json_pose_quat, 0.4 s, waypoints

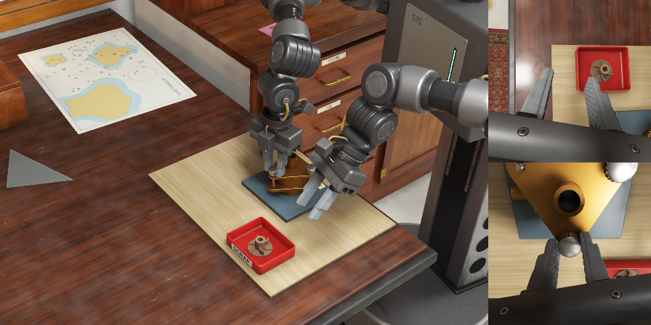R 545 21 100, 0 0 -100, -40 92 0, 25. L 591 245 181, 56 -2 -83, -3 -100 0, 37. Base. Camera 1146 1081 1065, -35 -71 -62, -90 44 1
{"right": {"position": [0.545, 0.021, 0.100], "rotation": [0.000, 0.202, -0.979, 0.002], "gripper": 0.025}, "left": {"position": [0.591, 0.245, 0.181], "rotation": [0.004, 0.956, -0.015, 0.294], "gripper": 0.037}, "base": [0.000, 0.000, 0.000]}

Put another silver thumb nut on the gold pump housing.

{"right": {"rotation": [0.001, 0.150, -0.989, -0.003], "gripper": 0.016}, "left": {"position": [0.591, 0.246, 0.181]}}
